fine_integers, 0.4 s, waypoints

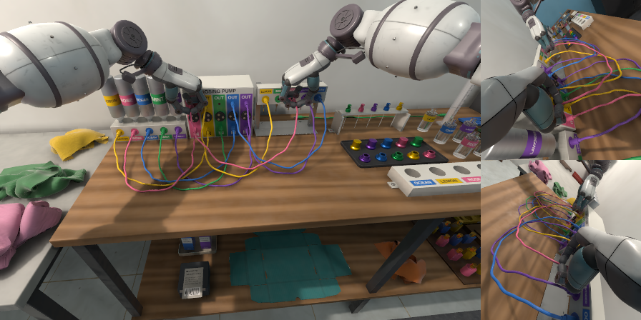R 926 -243 938, 14 -5 -99, 10 99 -3, 0, tips 25 48 134, 27 66 136, 9 54 89. L 931 99 926, 20 -6 -98, -13 99 -9, 0, tips 24 -48 134, 28 -67 136, 9 -54 89. Base. Head -5 38. Camera 262 -7 1247, 78 -6 -62, -8 -100 0
92572,-24267,93790,1409,29953,-598,0,2539,4756,13371,2747,6631,13631,877,5414,8855,93102,9861,92586,-2096,29373,-1070,0,2361,-4814,13391,2781,-6729,13582,884,-5395,8883,0,0,0,-805,6661

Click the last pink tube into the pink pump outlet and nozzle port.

93174,-24035,93796,1400,29977,-586,0,2439,5178,13174,2846,6130,13337,873,5433,8822,93273,9896,92602,-2103,29375,-1075,0,2441,-5320,13186,2842,-6328,13379,885,-5402,8926,-23,2,-2,-791,6661
